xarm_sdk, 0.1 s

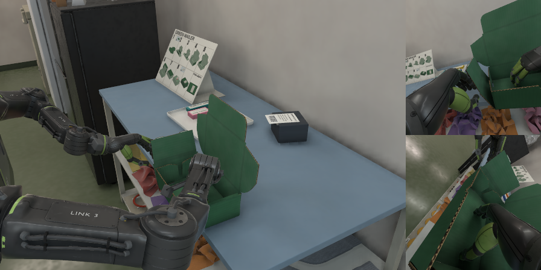R 546 -21 775, 25 -1 -97, 9 100 2, 96, tips 16 -12 122, 21 104 124, 4 107 125, -12 106 122, -28 103 103. L 456 171 839, 51 -27 -82, -85 -29 -44, 18, tips 17 -38 120, 20 -67 124, 4 -74 124, -13 -78 122, -28 -81 109. Base. Camera 190 -745 1437, 39 78 -48, 88 -47 -3
right.set_servo_cartesian([546.4, -20.9, 774.7, 179.1, 14.5, 174.6])
right.set_gripper_position(850)
right.move_thumb(15.6, -11.8, 122.3)
right.move_index(20.8, 103.9, 124.4)
right.move_middle(4.5, 106.9, 125.4)
right.move_ring(-12.2, 106.4, 121.8)
right.move_little(-27.7, 102.7, 103.2)
left.set_servo_cartesian([455.5, 171.5, 839.3, -151.8, -22.1, -82.5])
left.set_gripper_position(156)
left.move_thumb(16.7, -37.9, 120.0)
left.move_index(20.4, -67.0, 123.8)
left.move_middle(4.0, -74.0, 123.9)
left.move_ring(-12.7, -78.3, 121.7)
left.move_little(-27.7, -80.6, 109.2)
base.move(0.0, 0.0, 0.0)

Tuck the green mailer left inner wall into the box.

right.set_servo_cartesian([544.7, -25.7, 758.0, 181.5, 14.0, 174.9])
right.set_gripper_position(773)
right.move_thumb(18.5, -8.0, 123.3)
right.move_index(22.2, 90.7, 127.4)
right.move_middle(4.4, 106.7, 125.5)
right.move_ring(-12.2, 106.2, 121.9)
right.move_little(-27.8, 103.9, 102.4)
left.set_servo_cartesian([456.7, 148.8, 842.7, -144.4, -19.9, -84.1])
left.set_gripper_position(406)
left.move_thumb(14.7, -16.2, 124.0)
left.move_index(21.4, -79.0, 125.8)
left.move_middle(4.0, -78.2, 125.6)
left.move_ring(-12.8, -78.0, 121.7)
base.move(0.0, 0.1, 0.0)
